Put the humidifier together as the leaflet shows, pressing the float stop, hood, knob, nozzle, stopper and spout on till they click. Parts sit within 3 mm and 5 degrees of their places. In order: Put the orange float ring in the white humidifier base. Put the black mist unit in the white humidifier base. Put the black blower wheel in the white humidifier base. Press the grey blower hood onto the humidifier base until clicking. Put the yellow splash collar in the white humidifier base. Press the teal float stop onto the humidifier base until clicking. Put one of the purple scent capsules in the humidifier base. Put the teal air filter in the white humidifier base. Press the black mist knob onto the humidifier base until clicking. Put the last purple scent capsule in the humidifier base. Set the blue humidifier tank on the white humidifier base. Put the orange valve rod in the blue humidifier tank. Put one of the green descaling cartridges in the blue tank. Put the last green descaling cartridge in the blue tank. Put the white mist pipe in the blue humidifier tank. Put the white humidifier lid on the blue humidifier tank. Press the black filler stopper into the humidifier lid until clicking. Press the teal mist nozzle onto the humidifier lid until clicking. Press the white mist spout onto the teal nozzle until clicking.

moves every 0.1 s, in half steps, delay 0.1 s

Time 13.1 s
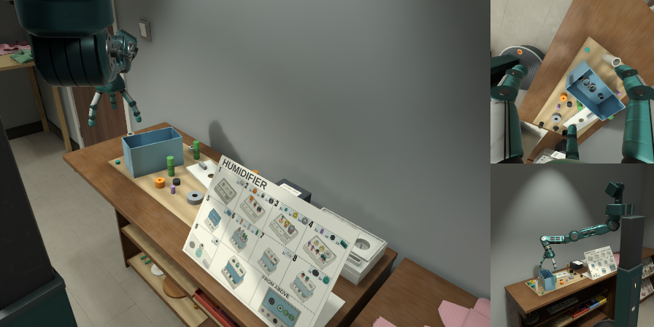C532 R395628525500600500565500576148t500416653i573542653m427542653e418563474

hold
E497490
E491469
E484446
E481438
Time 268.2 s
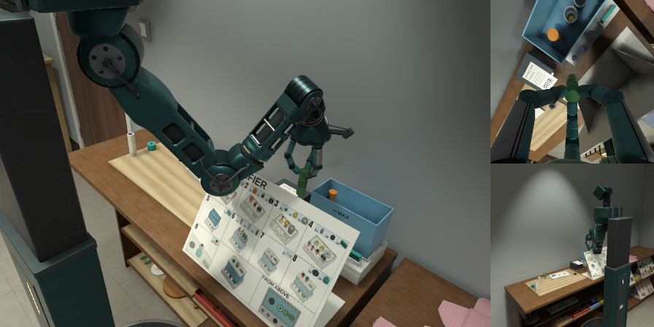C532 R551623443500600502435501424019t500482652i516509652m485508652e495611422

R601484466499534498500i482488489
R603492470500538497500i482488489
R605500471500540497500i482488489
R604518474498540497500i482488489
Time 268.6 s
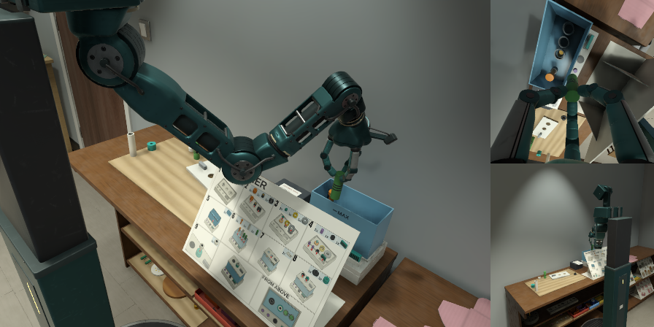C532 R575620434499600501415500447019t500482652i516509652m485508652e506600420

R597538477498538497500i482488489
R578560482499534498500i482488489
R556572484499526498500i482488489
R531568491499514496500i482488489
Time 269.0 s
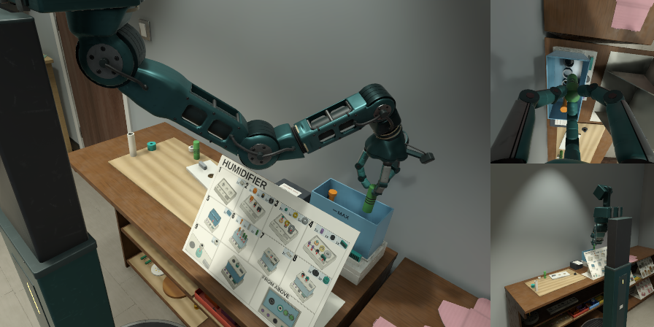C532 R591629430498600500406499467019t500482652i516509652m485508652e513591420

R513554497499506496500i482488489
R501534502i482488489
R500514503i482488489
R500504503i483488489
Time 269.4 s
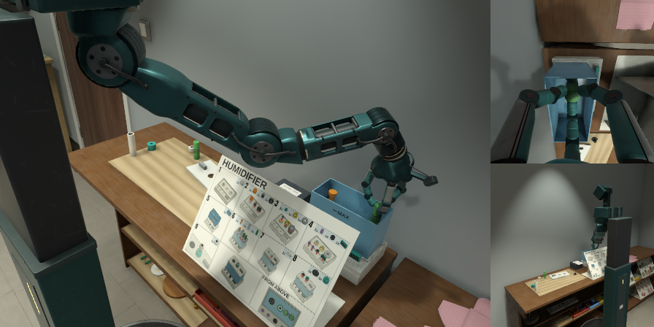C532 R594639429500600500404500472019t500482652i516509652m485508652e512592420

Ri483488489
Ri483488489m517489490
Ri483488490
Ri483488490
Ri483488489m517489490
R500500500i483488489m517489490
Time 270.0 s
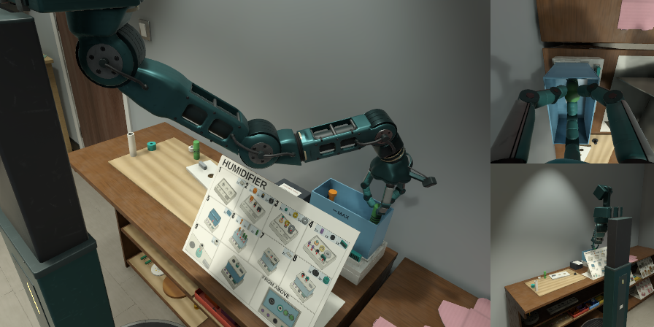C532 R594639429500600500404500471019t500482652i516509652m485508652e512593420

R501504502i483488489m517489490
R504508502i483488490m517489490
R501510502i483488490m517489490
R500510500i483488490m517489490
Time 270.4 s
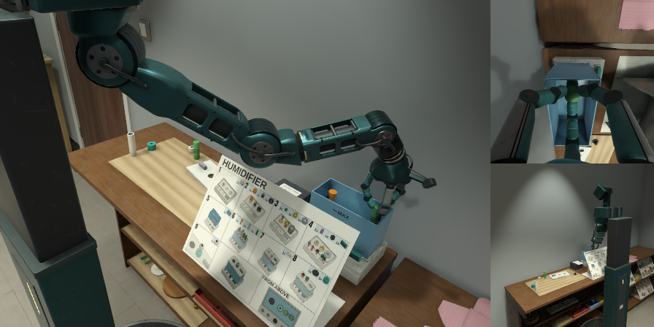C532 R594641429500600500404500471019t500482652i516509652m485508652e512592420

R500510500i483488489m517489490
R500510500i483487489m517489490
R500510500i483487489m517489490
R500512500i483487489m517489490
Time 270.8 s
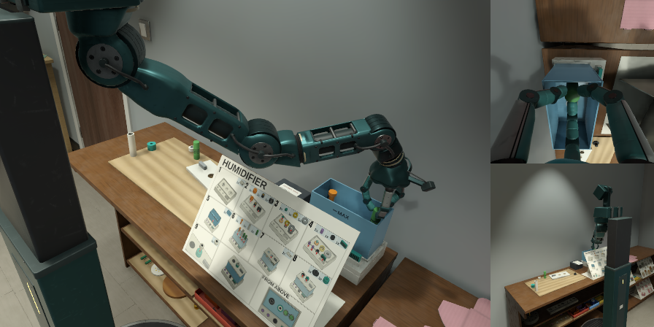C532 R594643429500600500404500471019t500482652i516509652m485508652e512593420

R498510501499500498500i483487489m517489490
R497510502496500498500i483487489m517489490
R497510505495500497500i483487489m517489490
R497510505493500495500i483487489m517489490
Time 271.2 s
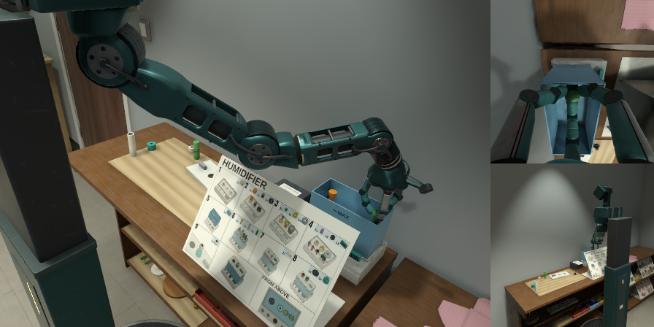C532 R594646430502600497404501471019t500482652i516509652m485508652e511594421

R497508505493500495500i483487490
R498502504495500497500i483487490m517489491
Ri483487490m517489491
Ri483487489m517489490
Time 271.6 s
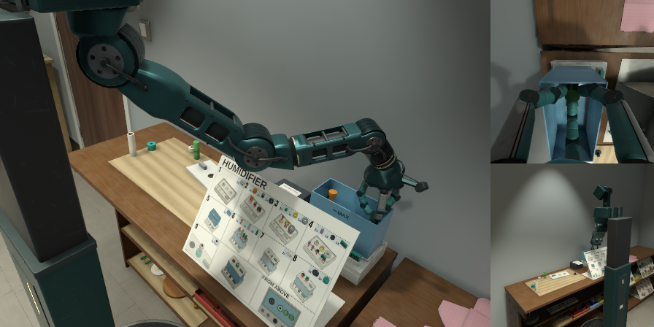C532 R594646430504600494404502471019t500482652i516509652m485508652e509596422

Ri483487489m517489490
Rt500512494i486489492m514491492
Rt500505498i495496497m505497497
Rt500499500i501500500m499500500
R500498500t500499500
Rt500498500i501501500m499501500
Rt500498500i502501500m498501500
Rt500496500i503502500m497502500
R500498497t500497500m496502500
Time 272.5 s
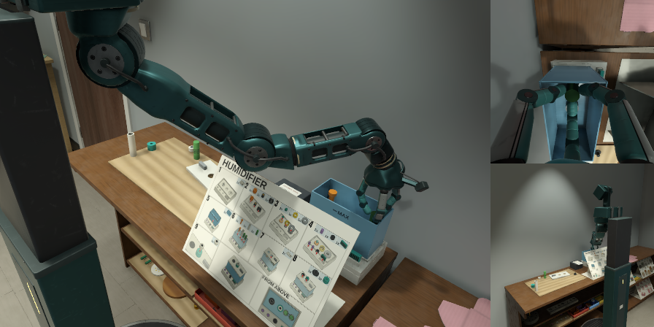C532 R594646430504600494404502471025t500478652i519511652m483510652e509596422

R500494497
R497478500m498501500
R491460502501496502500
R470446504507488505500t500499500
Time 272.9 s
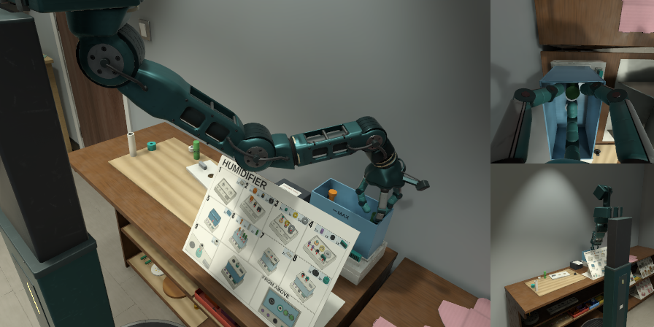C532 R593643430504600494404502471031t500476652i521512652m479512652e509596422

R445442505508480507500
R417454512508470507500
R398472519508464507500m499500500
R390490525507462505500
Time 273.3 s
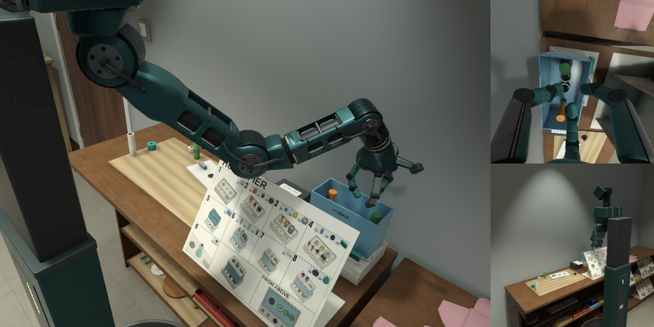C532 R580632432502600500411501455032t500475652i521512652m479512652e502605420

R391500533504462505500i501500500
R395508542502466503500
R402512550501468502500
R403514558501472502500
